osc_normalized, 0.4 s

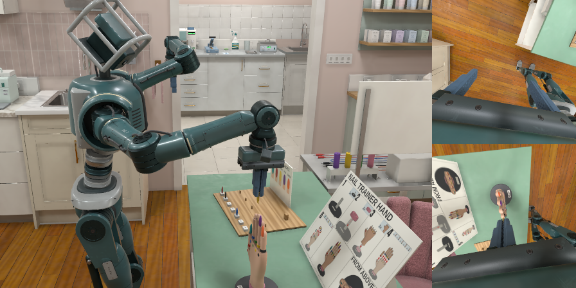R 448 -530 314, -3 1 -100, -100 -8 3, 2. L 294 494 376, 0 0 -100, 0 -100 0, 110. Base. Camera 174 -1506 801, 15 93 -33, 99 -16 1

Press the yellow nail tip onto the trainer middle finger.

[-0.003, -0.032, -0.117, 0.001, 0.008, 0.000, 1.00, 0.000, 0.000, 0.000, 0.000, 0.000, 0.000, -1.00, 0.000, 0.000, 0.000]
